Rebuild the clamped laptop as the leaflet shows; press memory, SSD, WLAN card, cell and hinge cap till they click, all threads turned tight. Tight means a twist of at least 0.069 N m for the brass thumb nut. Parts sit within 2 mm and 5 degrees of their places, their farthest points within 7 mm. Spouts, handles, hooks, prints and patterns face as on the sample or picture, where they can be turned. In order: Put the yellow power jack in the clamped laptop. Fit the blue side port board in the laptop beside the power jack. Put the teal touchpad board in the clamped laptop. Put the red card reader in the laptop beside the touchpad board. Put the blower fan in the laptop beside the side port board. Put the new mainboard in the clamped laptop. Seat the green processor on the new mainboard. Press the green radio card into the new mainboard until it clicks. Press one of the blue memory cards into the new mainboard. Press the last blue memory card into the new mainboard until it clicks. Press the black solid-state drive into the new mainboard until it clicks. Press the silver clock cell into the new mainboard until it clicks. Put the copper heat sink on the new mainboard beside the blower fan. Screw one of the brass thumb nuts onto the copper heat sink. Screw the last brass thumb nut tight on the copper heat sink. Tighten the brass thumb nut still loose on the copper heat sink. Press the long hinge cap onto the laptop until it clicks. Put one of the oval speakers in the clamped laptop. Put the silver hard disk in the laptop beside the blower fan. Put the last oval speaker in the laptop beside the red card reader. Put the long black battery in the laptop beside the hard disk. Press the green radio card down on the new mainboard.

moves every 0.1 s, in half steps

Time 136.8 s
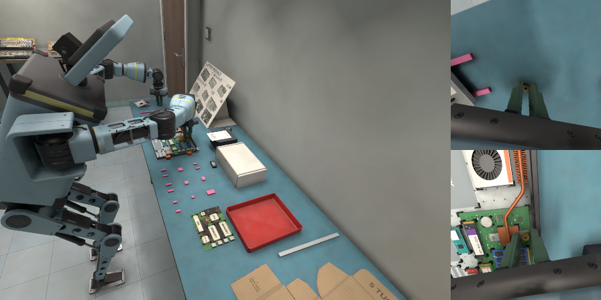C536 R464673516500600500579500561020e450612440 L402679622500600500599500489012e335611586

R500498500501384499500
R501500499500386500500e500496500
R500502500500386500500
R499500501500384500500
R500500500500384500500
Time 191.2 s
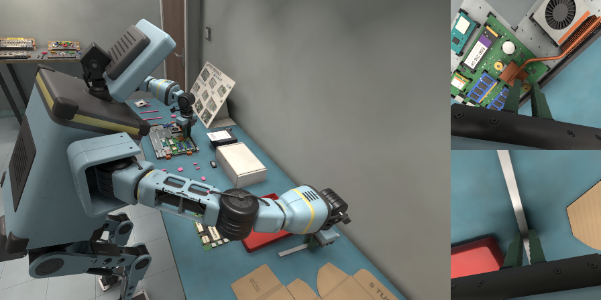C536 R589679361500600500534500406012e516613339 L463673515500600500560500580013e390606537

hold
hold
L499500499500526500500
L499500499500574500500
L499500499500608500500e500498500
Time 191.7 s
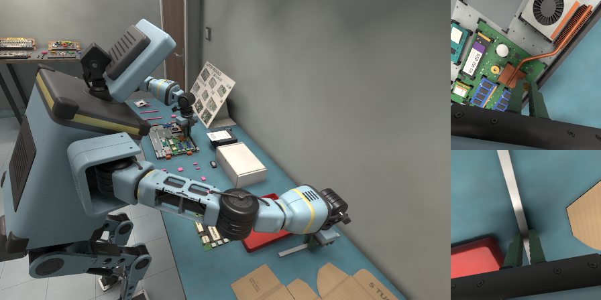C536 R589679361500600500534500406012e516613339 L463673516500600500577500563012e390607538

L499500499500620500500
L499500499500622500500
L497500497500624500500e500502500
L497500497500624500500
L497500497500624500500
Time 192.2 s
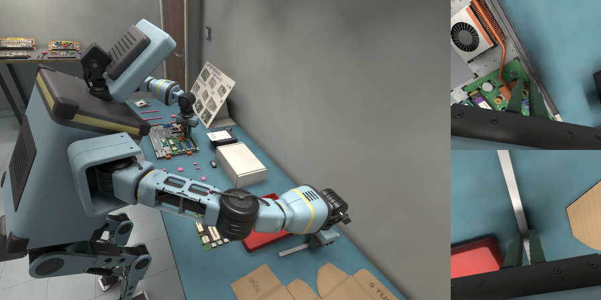C536 R589679361500600500534500406012e516613339 L464673516500600500591500459012e390607537

L497500497500622500500e500500500
L496500499500622500500
L496500499500624500500
L496500499500624500500e499502501
L496500499499622501500
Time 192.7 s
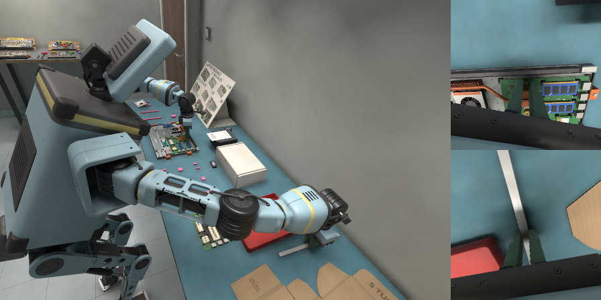C536 R589679361500600500534500406012e516613339 L464673515500600500503500400012e390607537

L496500499499622501500e500496500
L496500499499624501500
L496500499499624501500
L496500501499622501500e500498500
L496500501499622501500
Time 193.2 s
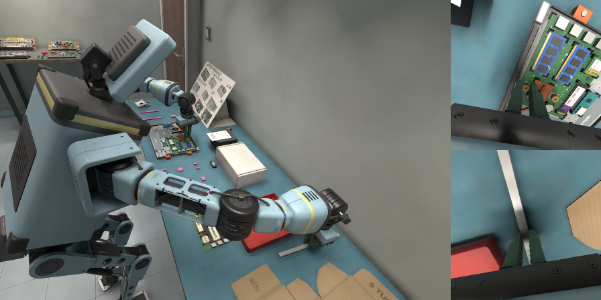C536 R589679361500600500534500406012e516613339 L464673515501600500412500453012e390607537

L496500501500622500500
L497500500500620500500e500502500
L497500500500618500500
L497500500500616500500
L497500500500618500500e500498500
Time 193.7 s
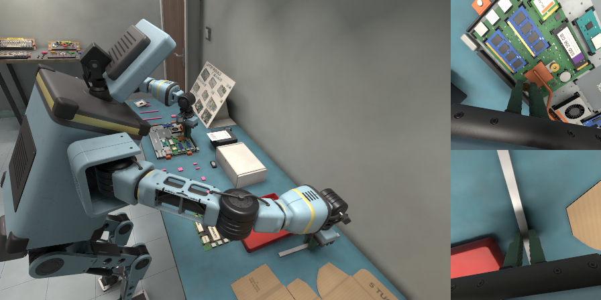C536 R589679361500600500534500406012e516613339 L463673515500600500417500556012e390608538

L499500501500618500500
L499500501500618500500
L497500500500618500500e499500501
L499500499500604500500
L499500499500564500500
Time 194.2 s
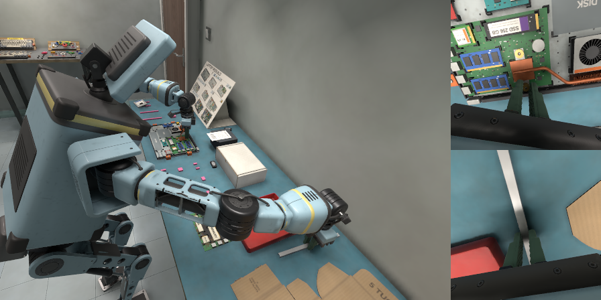C536 R589679361500600500534500406012e516613339 L463673515500600500506500600012e390608538

L499500499500524500500
hold
hold
L499500499500454500510
L499500499500406500507e500496500
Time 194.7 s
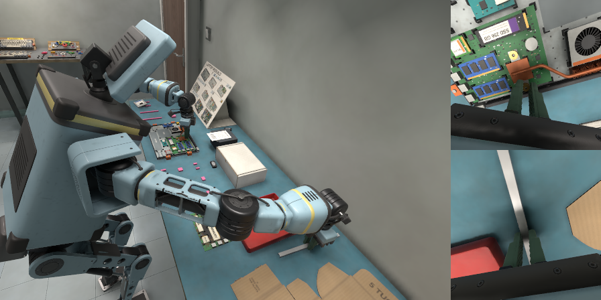C536 R589679361500600500534500406012e516613339 L463673515500600500504500600013e390608538

L499500499500384500500
L500498500500384500500
L500500500500384500500e500496500
L501500501500384500500
L501500499500384500500
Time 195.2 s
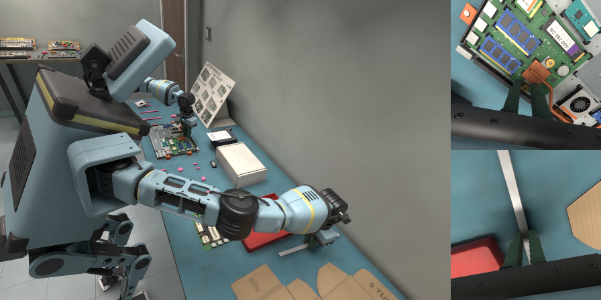C536 R589678361500600500534500406012e516613339 L463673515500600500414500552019e390608538

L500500500500384500500e500498500
L500500500500386500500
L500500500500386500500
L500500500499384501500e500494500
L500500500499384501500
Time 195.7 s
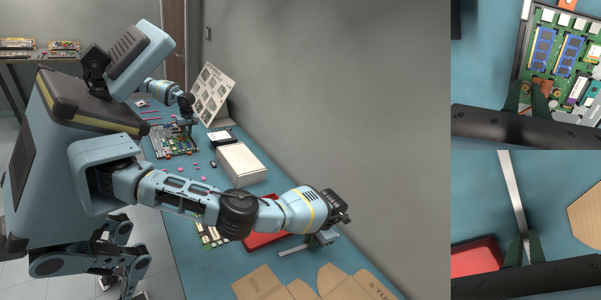C536 R589679361500600500534500406012e516613339 L463673515500600499413500450019e390608538

L500500500501384501500
L500500500501384501500
L500500500500384500500e500496500
L500500500500384500500
L500498500500384500500
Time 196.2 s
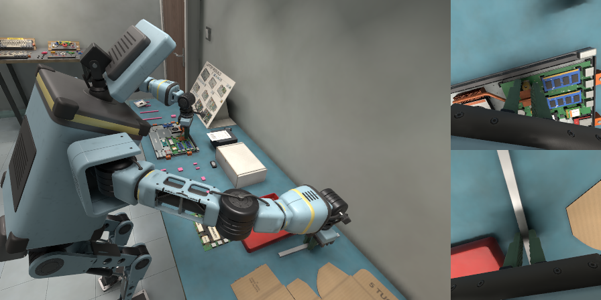C536 R589679361500600500534500406012e516613339 L463673515500600500502500400019e390607538

L500500500500384500500e500498500
L499500501500384500500
L500500500500384500500e500496500
L500502500500386500500
L501500499500384500500e500496500
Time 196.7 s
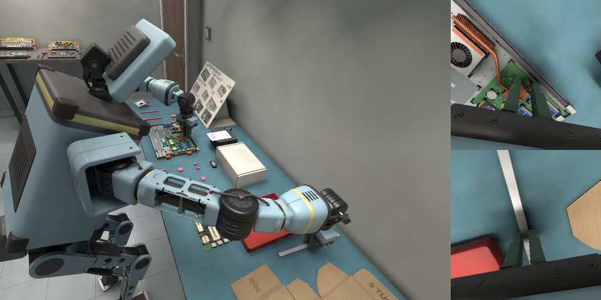C536 R589679361500600500534500406012e516613339 L463673515500600500589500454019e390607538

L500500500500384500500
L500498500500384500500
L500500500500384500500e500496500
L500500500500384500500
L500500500500386500500
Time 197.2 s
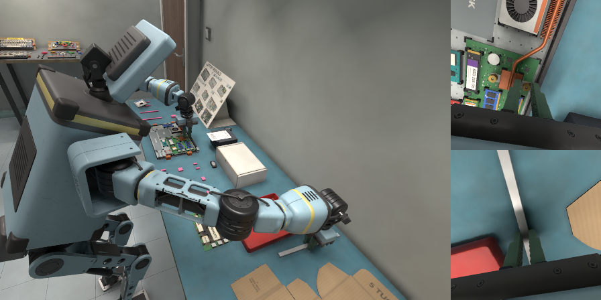C536 R589679361500600500534500406012e516613339 L463673515500600500583500555019e390606538

L500500500500418500500e500498500
L500500500500464500500
hold
hold
L500500500500500500481
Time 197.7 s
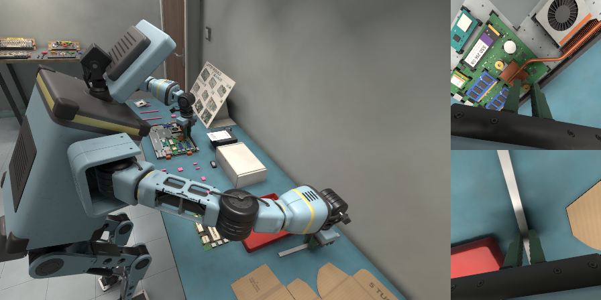C536 R589679361500600500534500406012e516613339 L463673515500600500558500582019e390606538

hold
hold
hold
L499500499499516501500
L499500499499558501500
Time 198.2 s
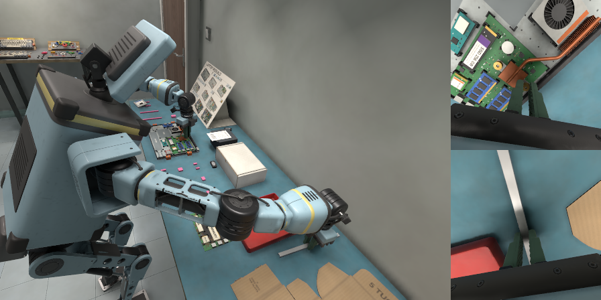C536 R589679361500600500534500406012e516613339 L463673516500600500565500576011e390606538

L499500499500596500500e500500500
L499500499500614500500
L499500499500618500500
L497500497499620501500e500500500
L497500497499620501500
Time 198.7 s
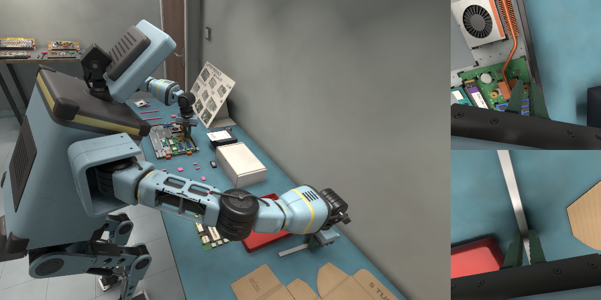C536 R589679361500600500534500406012e516613338 L464673516500600500599500484012e390607538

L497500497499618501500
L496500499500620500500e500500500
L497500500500620500500
L499500501500618500500
L499500501500618500500e500498500
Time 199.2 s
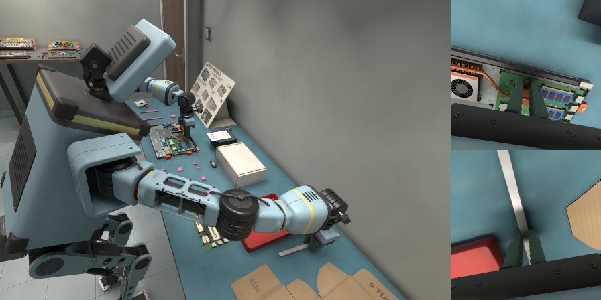C536 R589679361500600500534500406012e516613339 L463673515500600499534499406012e390608538

L500500500500618500500
L500500500501620499500
L501500499500618500500e500502500
L501500499500618500500
L501500499500620500500e500500500
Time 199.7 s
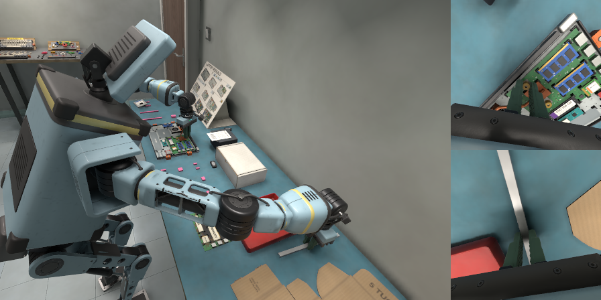C536 R589679361500600500534500406012e516613339 L463673516500600500434500425012e390608538

L500500497499620499500
L499500499500618500500e500498500
L497500497500620500500
L499500496499620501500e501498499
L497500497499618501500
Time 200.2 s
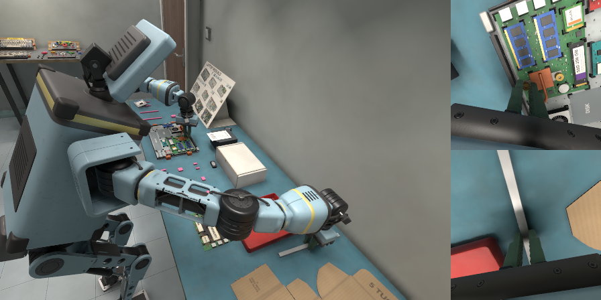C536 R589678361500600500534500406012e516613339 L464673515500600500403500523012e390608538

L497500497500618500500
L497500500500620500500e499498501
L497500500500620500500
L499500501500616500500
L499500501500618500500e500500500
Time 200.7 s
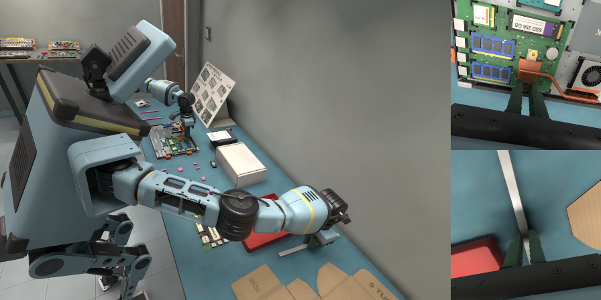C536 R589679361500600500534500406012e516613338 L463673515500600500473500596012e390608538

L500500500500614500500
L500500500500576500500
hold
hold
L501500499500502500500
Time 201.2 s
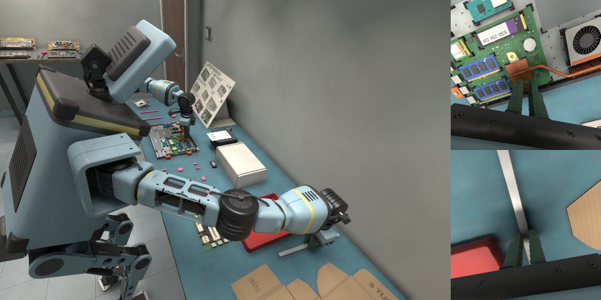C536 R589679361500600500534500406012e516613339 L463673515500600500516500599011e390608538

L501500499500502500510
L501500499500502500508
hold
R500496500 L500496500
R500490500 L499490501
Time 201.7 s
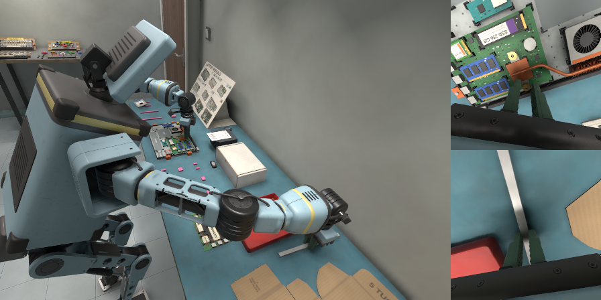C536 R589678361500600500534500406012e516613338 L463673515500600500517500599019e390608538

R494476503500496500500 L499478501499492499500
R486462508500492500500 L497470503499482499500
R469448520500486500500 L494470506500466500500e491480503
R452442534501478501500 L491474508501448501500e491480503
R430444546501466501500 L489482511501430501500e491486503
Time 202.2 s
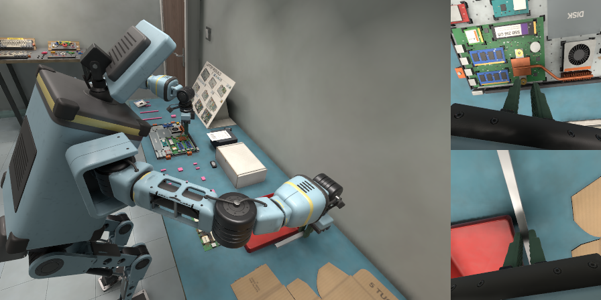C536 R581666366500600500547500412012e513609331 L462666517500600500486500599019e388604538

R413452557501458501500 L486492514500418500500e486494506
R402462566500454500500 L487496515500412500500e483492506
R395472567499452501500 L486498514500410500500
R395476570501450501500 L487494513500410500500
R392480570500448503500 L486498514500410500500
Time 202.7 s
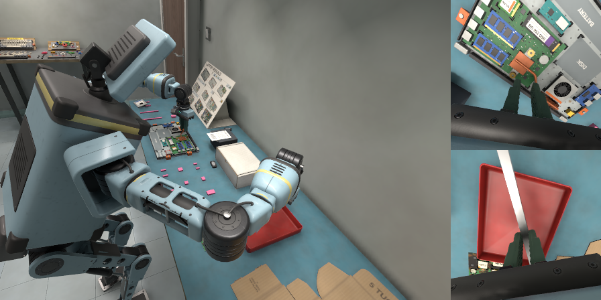C536 R554657384501600500580500440012e509606321 L458664520500600500418500558019e384603540

R392480570500448503500 L487498515500410500500e483496506
R393482571501450501500e506490511 L484500515500408500500e483490506
R393486571501450501500e511488520 L486498514500410500500
R392490573500448503500e518488533 L486498514500410500500
R395506570500450503500 L486500514499410501500
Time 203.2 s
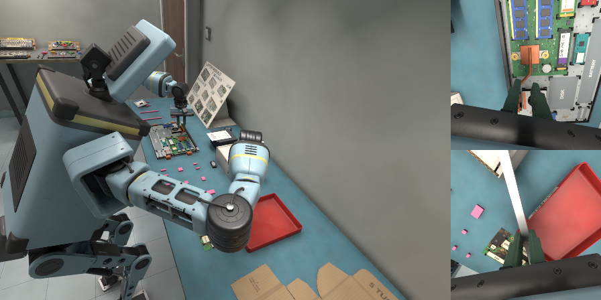C536 R526653402500600500599500483012e511604325 L454664524500600500402500478019e379602541

R401520567501452501500 L486500514499410501500
R411530557501458501500 L486500514501408501500
R428534546500466500500 L486500514501408501500e486492503
R450530532500478500500 L487502513500410500500e486492503
R470524521501486501500 L487502515500410500500e486494503
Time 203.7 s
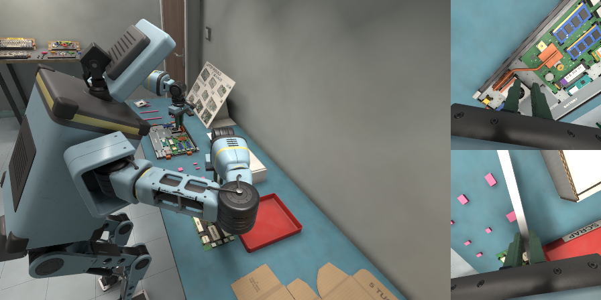C536 R507661415500600500599500514012e516605337 L451664528500600500452500413019e375601542

R484514510500492503500 L486504514500410500500
L489500514500412500500
R500500500500500500500 L487504513500418500500
L489502511500430500500
L491502508500448500500e493496501
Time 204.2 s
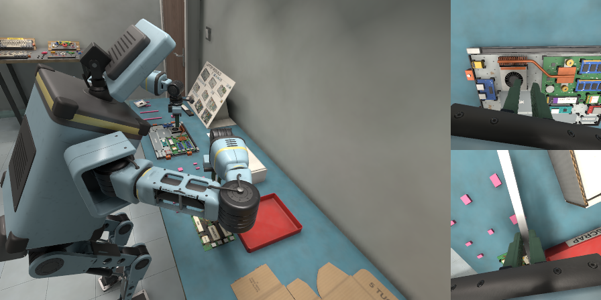C536 R506662415500600500599500516012e516606339 L447665532500600500522500403019e371602543

L496500504500468500500e497492500
L497500503500484500500
hold
hold
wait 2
B501502501
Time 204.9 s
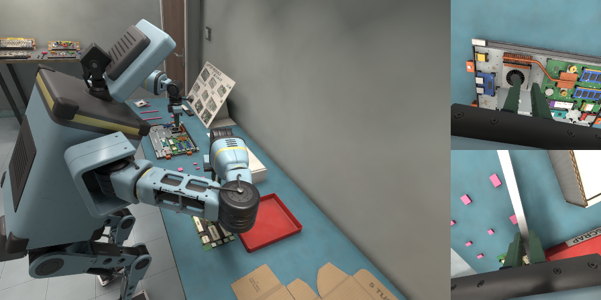C536 R506662415500600500599500516012e516606338 L447665532500600500533500405019e370601543

B502505503
B503510505
B504514507
B506518509
B507521511
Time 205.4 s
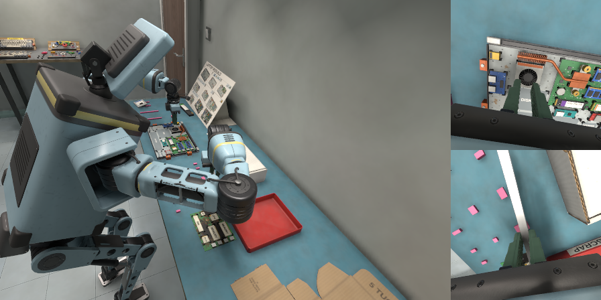C536 R503662423500600500598500518012e515606347 L442665539500600500534500406019e365601548

B508525512
B509528514
B510531515
B510533517
B511535518
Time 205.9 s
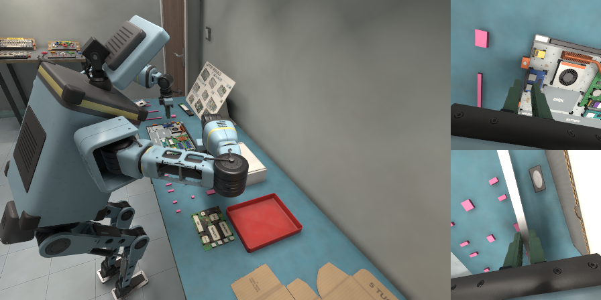C536 R496662445500600500597500523012e512606369 L428665557500600500539500408019e351601562

B511536519
B512538519
B512539519
B512538519
B512538520
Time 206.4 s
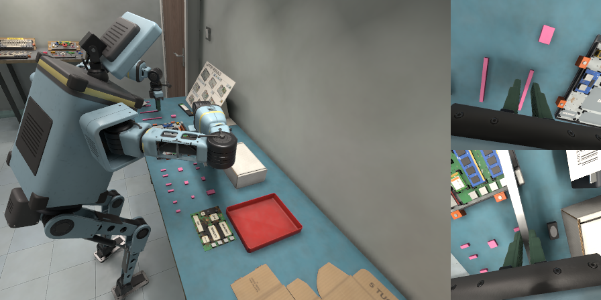C536 R484662473500600500595500530012e505606398 L408665580500600500546500411019e331601579

B512538520
B512537519
B511535517
B510533516
B510531516
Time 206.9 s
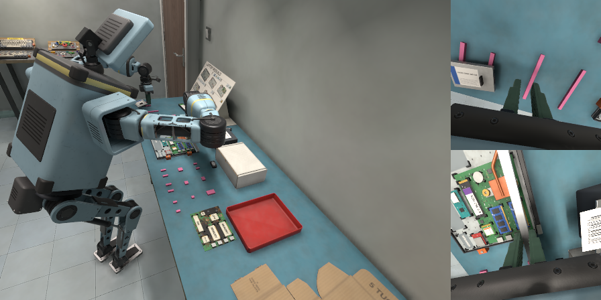C536 R471662498500600500593500537012e497606425 L388665600500600500552500414019e311601594

B509528515
B508525513
B507522511
B506518509
B505514507
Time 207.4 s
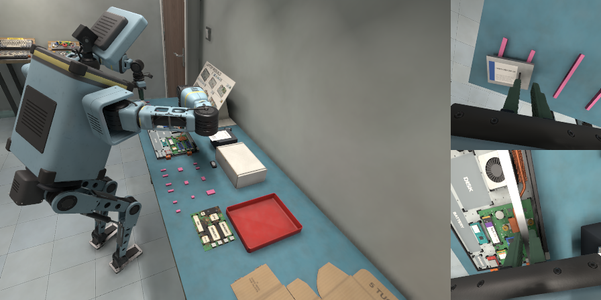C536 R461662515500600500591500541012e491606443 L374665612500600500556500417019e297601603

L501500499 B503510505
B502506503
hold
hold
R510510504
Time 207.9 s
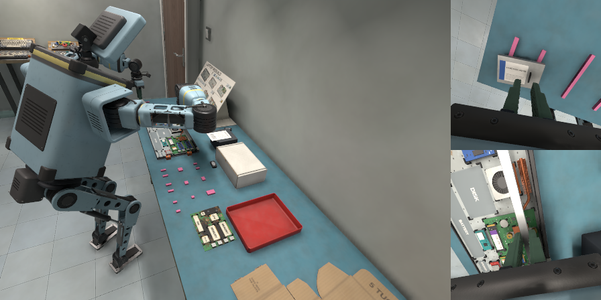C536 R459662518500600500591500542012e489606447 L371665615500600500557500418019e294601605

R520518511
R528526517500502500500
R531532520
R527530516501502499500
R523524511501502499500
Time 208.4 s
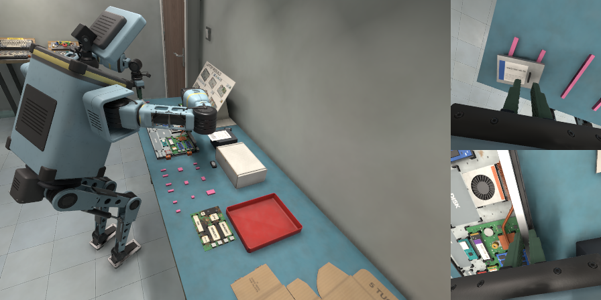C536 R465669522500600500591500541012e489609449 L371665615500600500557500418019e294601605

R513514507
hold
hold
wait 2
R499502501
R497506506499500499500
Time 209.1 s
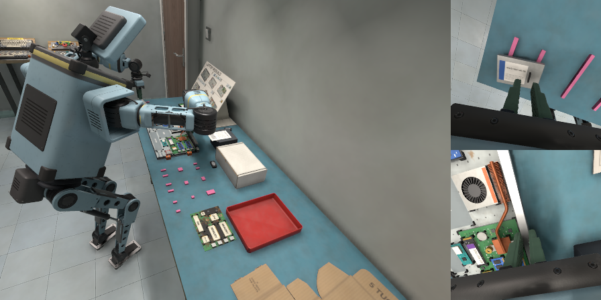C536 R467671523500600500592500540012e489609449 L371665615500600500557500418019e294601605

R496514507499498499500
R496518507
R497520503
R499518501
R500512500
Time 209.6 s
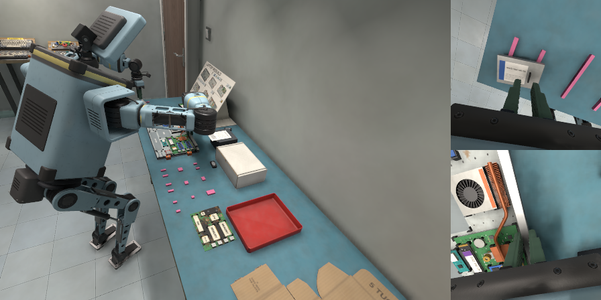C536 R466675525501600500591499541012e489611452 L371665615500600500557500418019e294601605

R500506500
hold
R501502499
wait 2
R500514497
R500526497
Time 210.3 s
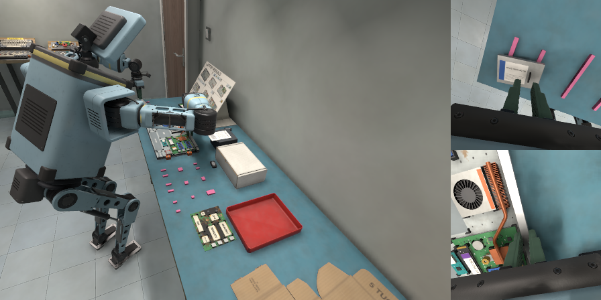C536 R466676525501600500591500541012e489612452 L371665615500600500557500418019e294601605

R501538499
R500546497
R501550496
hold
hold
R501548496
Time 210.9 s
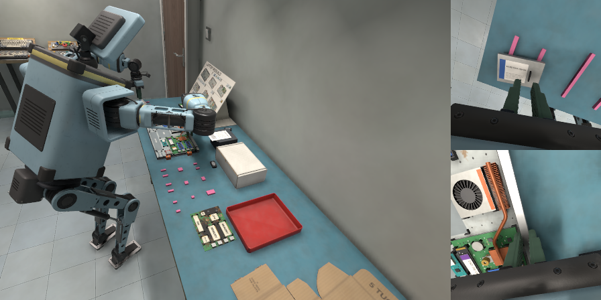C536 R466676525502600501591498541012e489612452 L370665615500600500557500418019e294601605

R501536496e500504500
R500522497
R500510497
R500498497
R500496497
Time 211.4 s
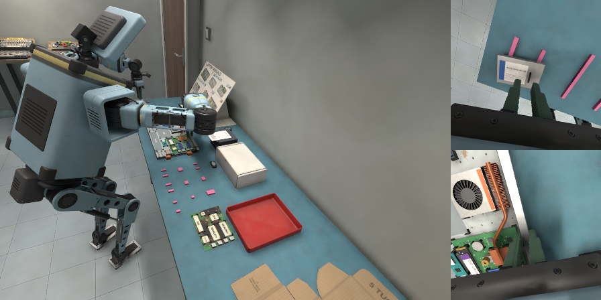C536 R466676525501600501591498541012e489611452 L371665615500600500557500418019e294601605

hold
hold
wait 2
R500498497499500501510
R500500497499500501507
hold
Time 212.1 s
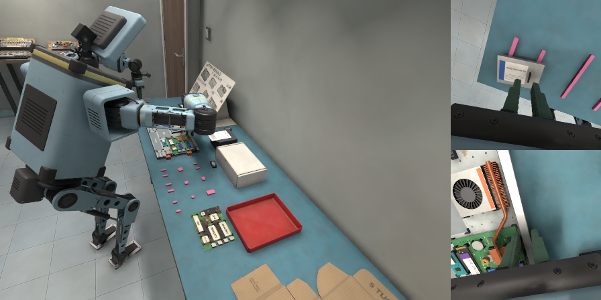C536 R466676524501600500591499541019e489611451 L371665615500600500557500418019e294601605

R500500500
hold
R500494500
R500486500
R504472501
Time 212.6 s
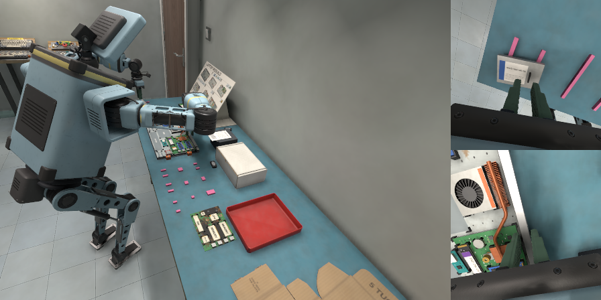C536 R466675524501600500591499541019e489611451 L371665615500600500557500418019e294601605

R510462504500504500500
R528456512503510500500
R549460519506514500540
R576472529510522501500
R596484537511528503500e500492500
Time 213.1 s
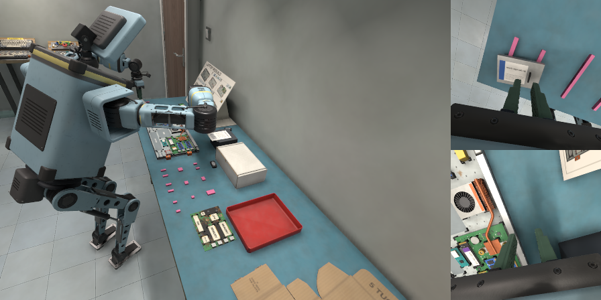C536 R477665529500600504595498531040e489608450 L371665615500600500557500418019e294601605

R604496540510530501500
R606498542510528501500
R602504540510522501500
R596508540508518500500
R590512543506512500500
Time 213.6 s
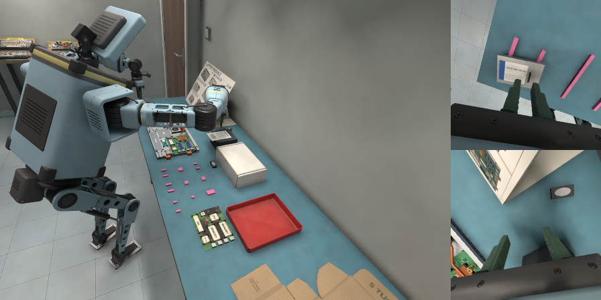C536 R504664539500599513600499508059e489609456 L371665615500600500557500418019e294601605

R586512542503508500500e493502561
R576512537501506499500
R566510533501504499500
R547508524501502499500
R528506514
